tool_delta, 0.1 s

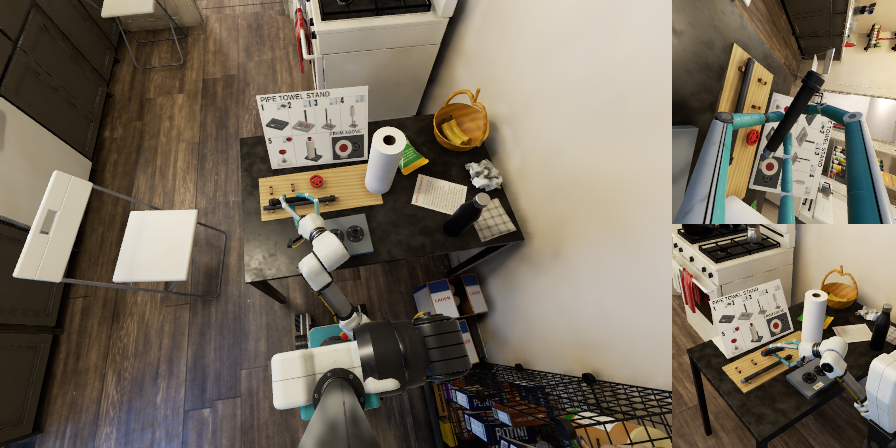R -153 884 436, -49 45 75, 16 -80 58, 34, tips 0 -6 195, 25 20 200, -23 21 200. Camera 1075, 0 93 37, 100 0 0

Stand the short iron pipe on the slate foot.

R482491469491508541485t500515494i498491499m501490499
